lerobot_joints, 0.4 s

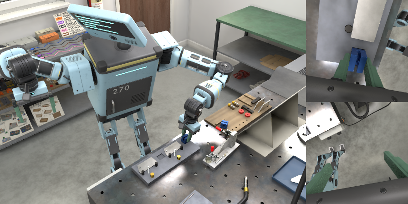R joints 26 122 13 98 126 -103 14, 336 -482 425, 0 0 -100, 0 -100 0, 110. L joints 93 46 -90 116 81 -81 -9, 397 173 48, -7 -10 -99, -98 -19 9, 30. Torso joints 470. Base. Camera 1329 -505 1125, -71 37 -59, 48 88 -2
{"right_j1.pos": 25.7, "right_j2.pos": 122.4, "right_j3.pos": 12.5, "right_j4.pos": 98.2, "right_j5.pos": 125.9, "right_j6.pos": -103.4, "right_j7.pos": 14.0, "right_grip.pos": 100, "left_j1.pos": 92.8, "left_j2.pos": 46.1, "left_j3.pos": -90.4, "left_j4.pos": 115.8, "left_j5.pos": 81.3, "left_j6.pos": -80.5, "left_j7.pos": -9.1, "left_grip.pos": 27, "t1.pos": 469.7, "forward.pos": 0.0, "left.pos": 0.0, "turn_left.pos": 0.0}

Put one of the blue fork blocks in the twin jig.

{"right_j1.pos": 25.7, "right_j2.pos": 122.4, "right_j3.pos": 12.6, "right_j4.pos": 98.2, "right_j5.pos": 125.9, "right_j6.pos": -103.3, "right_j7.pos": 14.0, "right_grip.pos": 100, "left_j1.pos": 93.5, "left_j2.pos": 43.6, "left_j3.pos": -92.7, "left_j4.pos": 118.5, "left_j5.pos": 74.5, "left_j6.pos": -83.6, "left_j7.pos": -2.7, "left_grip.pos": 1, "t1.pos": 469.7, "forward.pos": 0.0, "left.pos": 0.0, "turn_left.pos": 0.0}
